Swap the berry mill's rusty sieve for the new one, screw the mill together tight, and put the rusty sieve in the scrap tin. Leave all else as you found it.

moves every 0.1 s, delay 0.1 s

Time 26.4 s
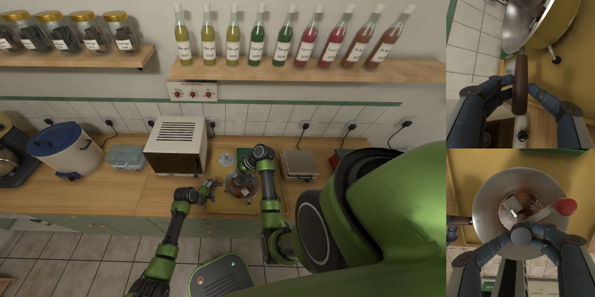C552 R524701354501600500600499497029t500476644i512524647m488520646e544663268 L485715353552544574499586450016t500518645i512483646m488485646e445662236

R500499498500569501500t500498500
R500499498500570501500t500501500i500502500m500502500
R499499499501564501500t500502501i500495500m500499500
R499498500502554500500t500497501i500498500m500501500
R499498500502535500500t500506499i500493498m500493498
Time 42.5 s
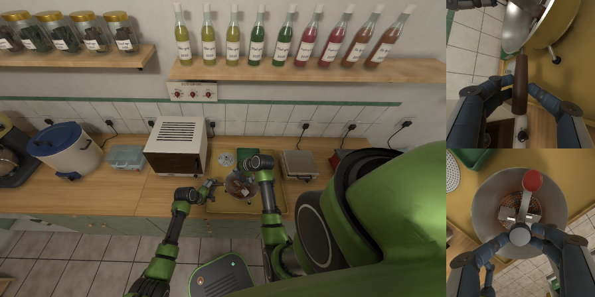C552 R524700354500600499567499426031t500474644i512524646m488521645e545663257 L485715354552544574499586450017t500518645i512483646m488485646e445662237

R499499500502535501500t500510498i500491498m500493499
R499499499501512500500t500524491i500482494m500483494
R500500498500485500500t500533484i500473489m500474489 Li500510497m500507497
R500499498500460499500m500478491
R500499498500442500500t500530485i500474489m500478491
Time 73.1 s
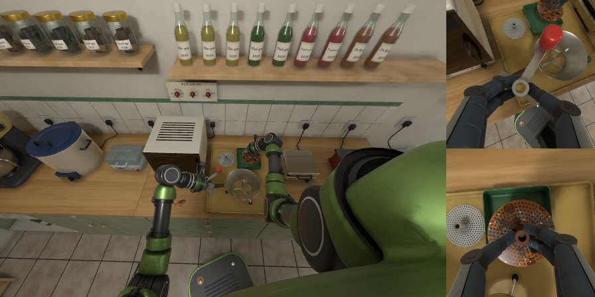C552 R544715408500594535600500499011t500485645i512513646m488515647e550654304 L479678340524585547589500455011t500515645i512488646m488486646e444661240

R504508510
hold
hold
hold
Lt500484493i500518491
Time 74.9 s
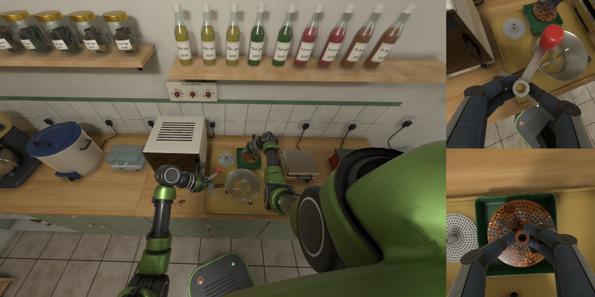C552 R542722412504595532600497499011t500485645i512513646m488515647e549651310 L479678340524585547589500455011t500515645i512488645m488487646e444661240

R493519498
R498519498
R499516498
R500513498
R499509498t500506498i500495498m500492497
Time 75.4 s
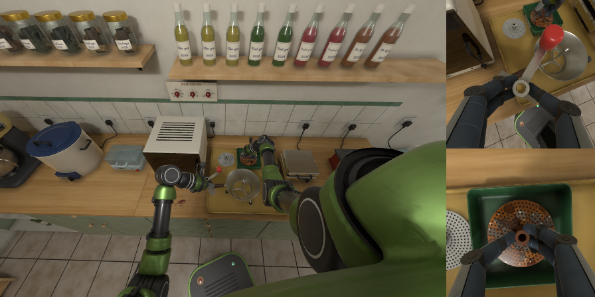C552 R540730412504595530600496499011t500485645i512513646m488515647e548649313 L479678340524585547589500455011t500515645i512488645m488487646e444661240

R499506499t500502499i500498499m500497499
R499503499t500499500i500501500m500501500
Rt500498500i500502500m500502500
Rt500497500i500504500m500504500
Rt500496500i500505500m500504500
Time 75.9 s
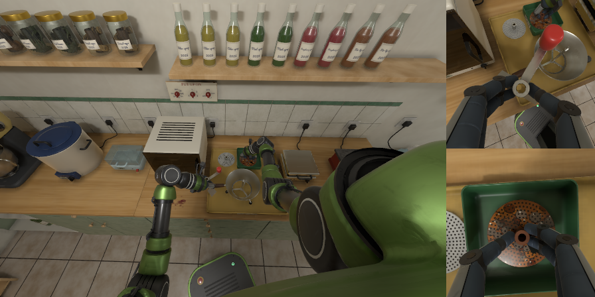C552 R540732412504595530600496499016t500483645i512515646m488517647e549649314 L479678340524585547589500455011t500515645i512488645m488487646e444661240

Rt500487500i500515500m500512500
Rt500486500i500516500m500514500
Ri500512500m500511500
Rt500494500i500506500
hold
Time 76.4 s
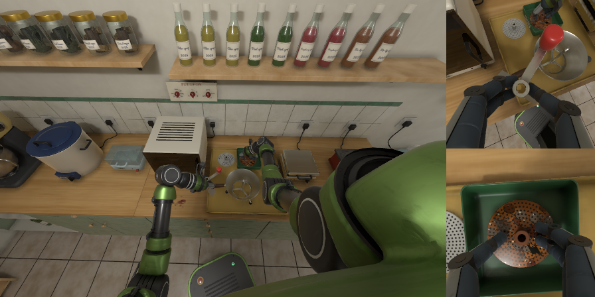C552 R540732412504595530600496499045t500468645i512531647m488531647e549649314 L479678340524585547589500455011t500515645i512488645m488487646e444661240

R500498498
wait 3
R499495498
R499489498
R500480496
R499471494
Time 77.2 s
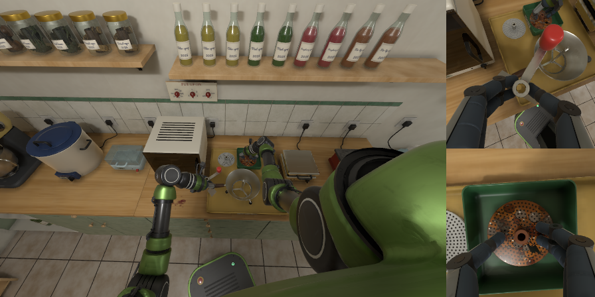C552 R540730412504595530600496499046t500468645i512531647m488531647e548650312 L479678340524585547589500455011t500515645i512488645m488487646e444661240

R492467492501498500500
R481468492502495500500
R464476492504491501500
R449485494506488503500
R439492494507486504500
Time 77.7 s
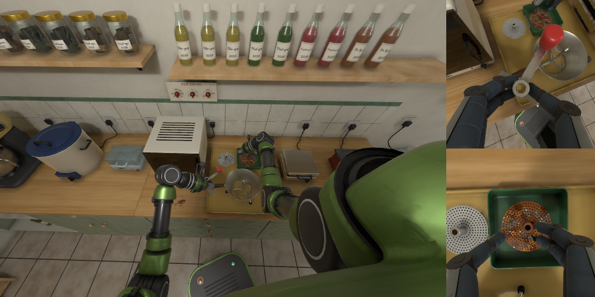C552 R533718410502594533600496506046t500468645i512531647m488531647e545653306 L479678340524585547589500455011t500515645i512488645m488487646e444661240

R436495495508486504500
R443496496507487503500
R455497496506490502500
R473498497504493502500
R487498498
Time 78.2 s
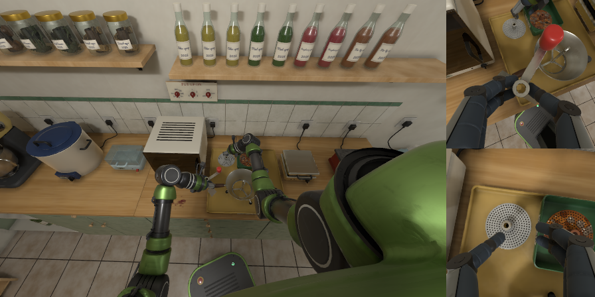C552 R509716408491590542597499524046t500468645i512531647m488531647e540654304 L479678340524585547589500455011t500515645i512488645m488487646e444661240

R496499498
hold
hold
hold
hold
R496503499
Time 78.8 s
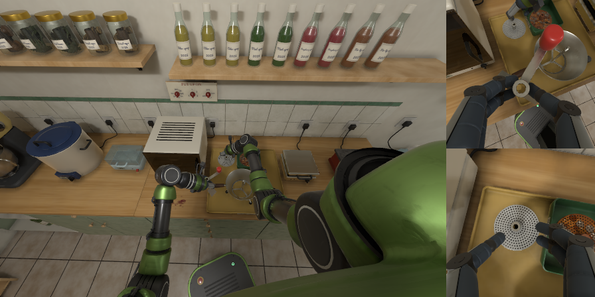C552 R507716408489590542597500526046t500468645i512531647m488531647e540654304 L479678340524585547589500455011t500515645i512488645m488487646e444661240

R492509500t500503500i500497500m500497500
R489517502500499500500i500498500
R489524504i500497500m500496500
R492527505500499500500i500499500m500498500
R495526506t500505499i500496499m500496499
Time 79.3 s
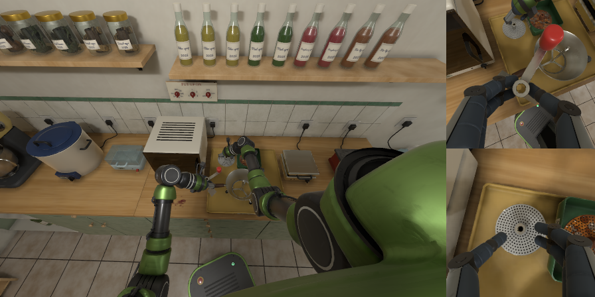C552 R504724410489590542596500527041t500470645i512529647m488528647e538652308 L479678340524585547589500455011t500515645i512488645m488487646e444661240

R497522504t500501500i500499500m500499500
R498518503t500504499i500496499m500496499
R499513501500500500500t500502501i500498501m500497500
R499509500t500503501i500496500m500495500
Rt500503501i500496501
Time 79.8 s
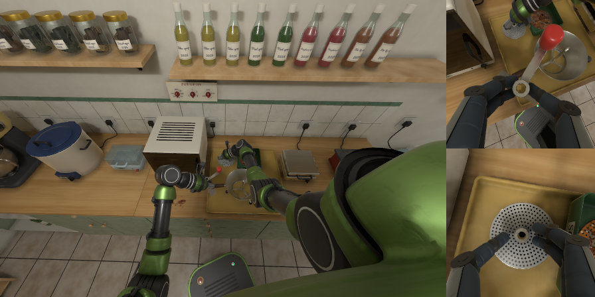C552 R503732411488590542596500527033t500474645i512525646m488524646e537649313 L479678340524585547589500455011t500515645i512488645m488487646e444661240

R500501499t500504500i500495500m500496500
Rt500505500i500495500m500496500
Rt500505500i500495500m500496500
Rt500505500i500495500m500496500
Rt500505500i500495500m500496500
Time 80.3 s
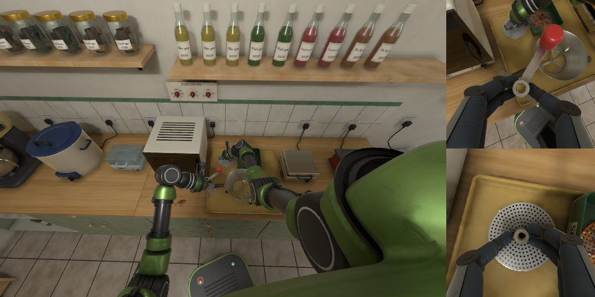C552 R503733412488590542596500527020t500481645i512518647m488518646e537648314 L479678340524585547589500455011t500515645i512488645m488487646e444661240

Rt500505500i500495500m500496500
Rt500505500i500495500m500496500
Rt500499500i500495500m500500501
Rt500503499i500498499m500498499
Rt500507497i500495498m500495498
Rt500511496i500495497m500493497 Lt500484494
Rt500508497m500495498
